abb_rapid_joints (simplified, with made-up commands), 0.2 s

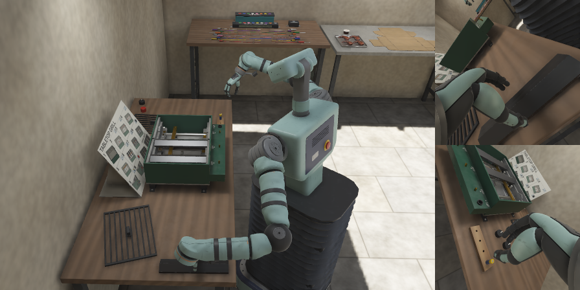R joints 71 60 -42 71 132 -93 -21, 596 -262 212, 0 0 -100, 34 94 0, 27, tips 12 20 104, 17 59 105, 3 59 105. L joints -46 42 52 96 139 -108 -59, 92 570 44, 0 0 -100, -65 76 0, 67, tips 13 1 105, 18 -79 106, 3 -79 105. Torso joints 221. Base. Camera -500 1150 1176, 52 -61 -59, -76 -65 1
T_ROB_R: MoveAbsJ [70.9,59.8,-41.7,70.6,132.1,-92.9,-20.5], v10, fine, tool0;
T_ROB_R: g_MoveTo 26.6;
T_ROB_R: Set_thumb [12.4,19.7,104.5];
T_ROB_R: Set_index [17.2,59.0,105.1];
T_ROB_R: Set_middle [3.1,58.8,105.1];
T_ROB_L: MoveAbsJ [-45.7,42.0,52.3,96.3,138.8,-108.4,-58.6], v10, fine, tool0;
T_ROB_L: g_MoveTo 66.9;
T_ROB_L: Set_thumb [12.6,0.6,104.7];
T_ROB_L: Set_index [17.9,-78.7,105.6];
T_ROB_L: Set_middle [3.4,-79.0,105.2];
Set_torso [221.0];
Set_base [0.0,0.0,0.0];

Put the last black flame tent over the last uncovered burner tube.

T_ROB_R: g_MoveTo 26.9;
T_ROB_R: Set_thumb [12.5,19.4,104.5];
T_ROB_R: Set_index [17.2,59.1,105.1];
T_ROB_R: Set_middle [3.2,58.1,105.1];
T_ROB_L: MoveAbsJ [-44.3,41.6,51.2,95.0,137.5,-108.2,-59.6], v30, fine, tool0;
T_ROB_L: g_MoveTo 66.7;
T_ROB_L: Set_thumb [12.6,1.0,104.7];
T_ROB_L: Set_index [17.8,-78.9,105.5];
T_ROB_L: Set_middle [3.4,-78.6,105.2];
